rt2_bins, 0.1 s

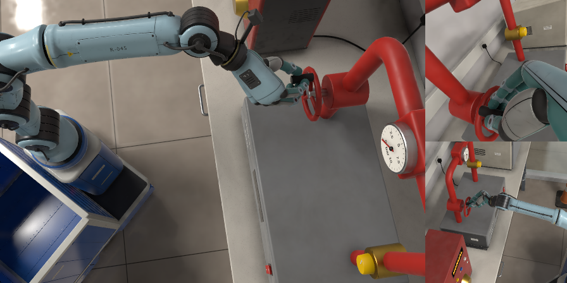R 704 -604 1255, 71 -38 -59, -55 -83 -12, 10, tips 18 43 147, 24 71 149, 5 71 150, -15 64 145, -33 67 130. Camera 295 -662 2093, 20 14 -97, 60 -80 1

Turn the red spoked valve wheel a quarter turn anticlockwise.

0 131 130 126 118 138 128 255 128 128 128 128 128 128 128 128 128 128 128 128 128 128 128
